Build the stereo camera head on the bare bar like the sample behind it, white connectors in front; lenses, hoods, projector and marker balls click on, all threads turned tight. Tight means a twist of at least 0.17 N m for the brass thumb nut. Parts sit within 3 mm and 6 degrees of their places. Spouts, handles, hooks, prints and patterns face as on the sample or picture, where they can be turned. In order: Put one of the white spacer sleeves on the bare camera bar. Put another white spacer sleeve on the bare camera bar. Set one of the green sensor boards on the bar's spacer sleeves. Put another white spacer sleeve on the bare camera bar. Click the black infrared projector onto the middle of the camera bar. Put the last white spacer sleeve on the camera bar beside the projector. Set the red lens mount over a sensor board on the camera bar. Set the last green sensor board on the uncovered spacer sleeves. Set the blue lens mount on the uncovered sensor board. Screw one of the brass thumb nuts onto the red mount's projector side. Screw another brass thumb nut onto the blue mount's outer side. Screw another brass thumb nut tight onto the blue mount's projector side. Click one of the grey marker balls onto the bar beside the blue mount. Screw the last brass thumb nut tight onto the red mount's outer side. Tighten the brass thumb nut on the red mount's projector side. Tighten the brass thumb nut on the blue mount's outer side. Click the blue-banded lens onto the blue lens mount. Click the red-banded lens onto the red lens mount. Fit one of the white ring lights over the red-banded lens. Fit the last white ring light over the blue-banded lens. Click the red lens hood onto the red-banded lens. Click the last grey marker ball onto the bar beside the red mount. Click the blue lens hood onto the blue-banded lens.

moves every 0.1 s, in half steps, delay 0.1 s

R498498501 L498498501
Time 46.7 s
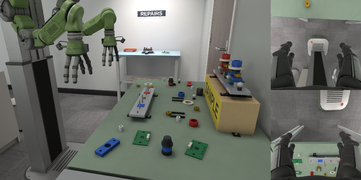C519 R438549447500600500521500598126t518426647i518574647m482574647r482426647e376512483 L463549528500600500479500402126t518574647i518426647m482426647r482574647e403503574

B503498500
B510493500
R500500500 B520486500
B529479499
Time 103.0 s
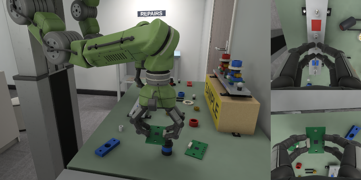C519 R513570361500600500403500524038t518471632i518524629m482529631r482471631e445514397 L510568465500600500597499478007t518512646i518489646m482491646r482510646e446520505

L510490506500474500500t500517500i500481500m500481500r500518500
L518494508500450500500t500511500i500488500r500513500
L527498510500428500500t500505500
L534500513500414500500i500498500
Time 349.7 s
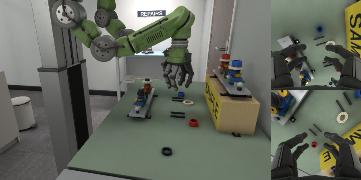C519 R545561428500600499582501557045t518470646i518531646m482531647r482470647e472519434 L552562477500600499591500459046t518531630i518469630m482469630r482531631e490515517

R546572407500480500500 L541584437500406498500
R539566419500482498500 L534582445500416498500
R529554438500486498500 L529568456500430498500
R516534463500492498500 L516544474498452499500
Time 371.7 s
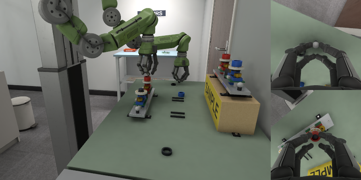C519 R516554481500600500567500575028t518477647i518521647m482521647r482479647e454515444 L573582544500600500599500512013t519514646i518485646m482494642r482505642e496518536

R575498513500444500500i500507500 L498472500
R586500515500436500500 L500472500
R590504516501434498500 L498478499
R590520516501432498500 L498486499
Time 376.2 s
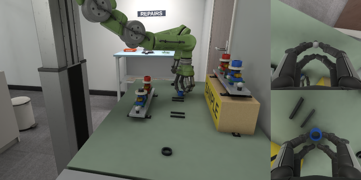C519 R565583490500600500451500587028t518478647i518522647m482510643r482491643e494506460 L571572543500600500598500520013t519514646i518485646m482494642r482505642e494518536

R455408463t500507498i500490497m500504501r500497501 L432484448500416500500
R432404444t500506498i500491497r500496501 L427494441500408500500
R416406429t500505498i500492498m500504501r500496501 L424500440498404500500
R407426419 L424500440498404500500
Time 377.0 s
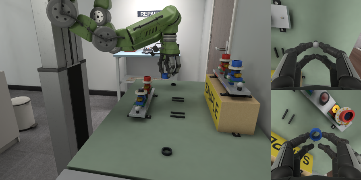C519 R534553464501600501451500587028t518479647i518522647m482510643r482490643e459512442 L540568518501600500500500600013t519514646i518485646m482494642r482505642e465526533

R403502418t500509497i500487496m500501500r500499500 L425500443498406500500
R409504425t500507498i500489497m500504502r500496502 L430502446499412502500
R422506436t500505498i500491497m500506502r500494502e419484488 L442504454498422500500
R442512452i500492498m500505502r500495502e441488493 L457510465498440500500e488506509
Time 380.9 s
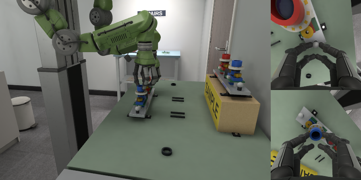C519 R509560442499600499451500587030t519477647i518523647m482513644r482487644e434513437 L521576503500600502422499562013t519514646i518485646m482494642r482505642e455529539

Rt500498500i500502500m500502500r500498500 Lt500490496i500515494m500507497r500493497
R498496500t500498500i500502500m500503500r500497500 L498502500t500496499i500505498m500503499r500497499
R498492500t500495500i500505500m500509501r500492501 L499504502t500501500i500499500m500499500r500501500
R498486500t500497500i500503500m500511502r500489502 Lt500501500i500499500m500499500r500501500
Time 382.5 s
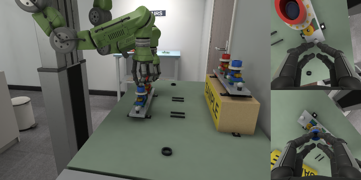C519 R506556441499600499451500587005t519490647i518511647m482509647r482494647e432511437 L521571503500600501422499562002t519508647i518489647m482492647r482508647e456528538

R493500497t500505500i500495500m500495500 Li500505500m500504500
R491500498t500505500i500495500r500502499 L500500500498500500500i500505500
R493500497501500498500t500508496i500488494m500486493r500514493 Lt500492496i500513494m500514493r500487494
R495504497t499519489i500472483m500470482r500530482 L498506500t500487493i500518490m500520489r500481490
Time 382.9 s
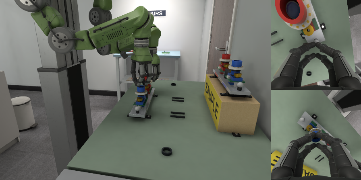C519 R505556440499600500451500587000t519494647i518507647m482506648r482493648e431511437 L521571503499600500422499562000t519506647i518493647m482493648r482507647e456528538

R498510499500500500500t499514492i500479488m500477487r500523487 L498512500t500494497i500507496m500509496r500491496
R500514500t500506497i500490495m500489494r500512494 L500514500t500497499i500504498m500506498r500494498
R500516500t500501499i500497498m500495497r500505497 L500514500
R500520500t500513493i500480489m500478488r500522488 L500520502500500500500t500495498i500508497m500510496r500491496
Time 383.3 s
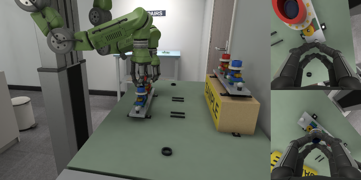C519 R505557440501600500451501587000t518495646i518506646m482506646r482495646e430512437 L521573503500600500422500562000t519504646i518492646m482494647r482506647e456528538

R502524500t500524485i500465476m500463474r500536474 L502524501m500510495r500490495
R502528500t500530478i500458466m500456464r500544464 L502526501t500495498
R502530501t500530479 L502528501t500494498m500511495
R502530500t500529480i500459468m500457466r500545465 Li500509497
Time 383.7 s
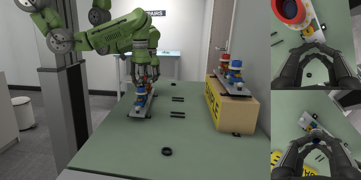C519 R505558440502600499451501587000t519496645i518505645m482505645r482496645e430512437 L521573503500600498422501562000t518505645i518492646m482494647r482506647e456528538

Rt500526484i500463474m500461472r500541471 L502528501
Rt500522487i500468479m500466478r500536477
Rt500518490i500473484m500471483r500531482
Rt500516492i500476487m500474486r500526486
R502524500t500517492i500474486m500472485r500527485
R500518500t500518491i500473485m500471484r500528484
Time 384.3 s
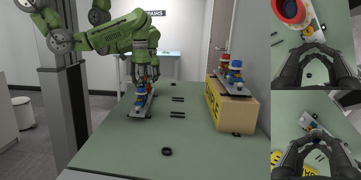C519 R505558440502600499451501587000t519496645i518505645m482505646r482496646e431512437 L521573503500600498422501562000t518505645i518492646m482494647r482506647e456529538

R500514500t500519490i500472484m500470483r500529483
R500508500i500472483m500470482r500530482
R500502500t500513493i500480489m500479488r500521488
R500498500t500500498i500496497m500496496r500504496
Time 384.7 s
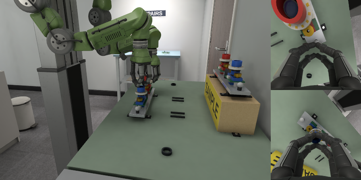C519 R505557440501600500451500587000t519495646i518505646m482505646r482495646e430512437 L521573503499600498422501562000t519505645i518493646m482494647r482506647e456529538

Rt500491501i500508501m500509500r500492500 L500530502
Rt500491501i500510501m500510501r500490501 L500532502
hold
Rm500504501
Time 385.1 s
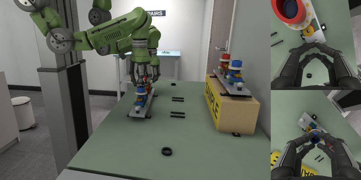C519 R504557440500600500451500587011t519486647i518513646m482514646r482487647e430512437 L521573503499600498422501562000t518505645i518492646m482494647r482506647e456529538

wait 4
R506502499
R510504498
hold
R508502498
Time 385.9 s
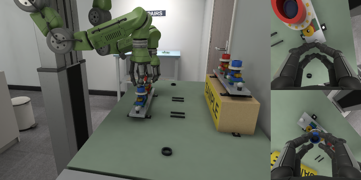C519 R505557440500600500451500587014t519485647i518515647m482515647r482485647e431512437 L521573503499600498422501562000t518505645i518493646m482494647r482506647e456529538

hold
hold
L500526502
L500518502
L500512502
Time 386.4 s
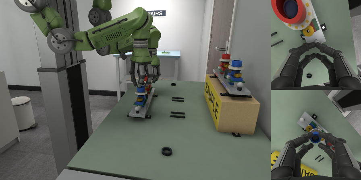C519 R505557440500600500451500587014t519485647i518515647m482515647r482485647e431512437 L521573503499600498422501562000t518505645i518492646m482494647r482506647e456529538

L500506502m500510496r500490496
L499500502t500498499i500505498m500506497r500495497
Rt500497500i500502500m500503500r500498500 L499494502t500501500i500502500m500501499r500499499
R500494500t500492500i500508500m500508500r500492500 L498486500t500509500i500493500m500492499r500508499
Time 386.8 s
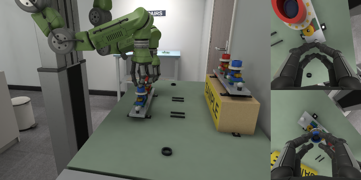C519 R506557440500600500451500587014t519485647i518515647m482515647r482485647e431512437 L521573503499600500422500562000t519505646i518493646m482494647r482506647e456528538

R500486500t500487500i500515500m500513500r500487500 L498474500t500515500i500487500m500486500r500514500
R503474495t500488500m500513500r500487500 L499448504t500518500i500482500m500481500r500518500
R509462488t500492500 L500424508t500517500i500482500m500481500r500518500
R521466477 L502416508r500512500
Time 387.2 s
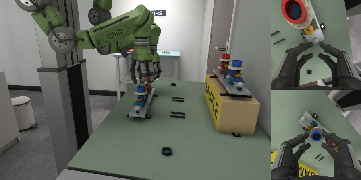C519 R506553439500600500451500587041t519472647i518529647m482528647r482472647e433509437 L521564503500600500422500562028t519523646i518479646m482479647r482521646e457525537

R533476464 L502422508
R544488453 L502446508
R551496445 L502474508
R553500445 L502492510
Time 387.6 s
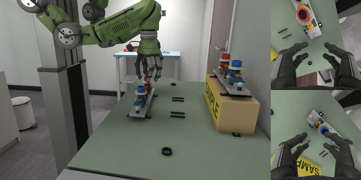C519 R513549432500600500451500587045t519470647i518531647m482530647r482470647e439507437 L521551505500600500422500562044t519530646i518470646m482470646r482530646e458516537

R551500447 L502498510e494490501
R543500455 L502500508e494492501
R531500466 L500500508e496496501
R516500482 L500500510e496498501
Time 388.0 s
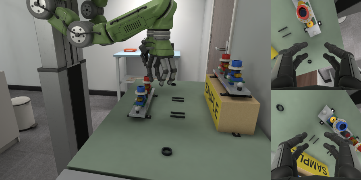C519 R525549420499600500451499587045t519470647i518531647m482530647r482470647e453506435 L522550507499600500422500562045t519530646i518470646m482469646r482530646e457514537

R506498492 L500500510e496494501
R500500498 L498500509
L499500504
hold
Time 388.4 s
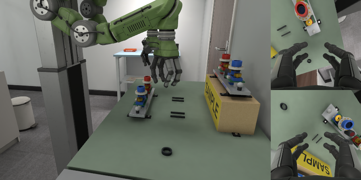C519 R526549418500600500451500587045t519470647i518531647m482530647r482470647e454505435 L522550509499600500422500562045t519530646i518470646m482469646r482530646e456513537

hold
hold
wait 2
R494498501
R492496502
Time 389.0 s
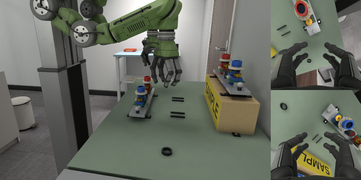C519 R526549418500600500451500587045t519470647i518531647m482530647r482470647e454505435 L523550509500600500422500562045t519530646i518470646m482469646r482530646e456513537

hold
hold
R496500501 L499500502
hold
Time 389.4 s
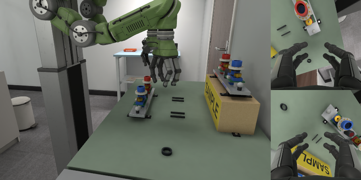C519 R526548419500600500451500587045t519470647i518531647m482530647r482470647e453505435 L523550509500600500422500562045t519530646i518470646m482469646r482530646e456513537

hold
hold
hold
hold
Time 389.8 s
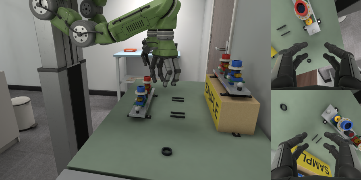C519 R525548419500600500451500587045t519470647i518531647m482530647r482470647e453505435 L523550509500600500422500562045t519530646i518470646m482469646r482530646e456513537

hold
hold
hold
hold
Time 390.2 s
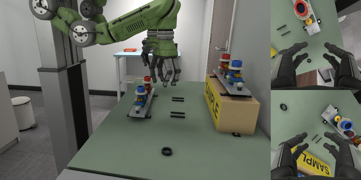C519 R525548419500600500451500587045t519470647i518531647m482530647r482470647e453505435 L523550509500600500422500562045t519530646i518470646m482469646r482530646e456513537

done
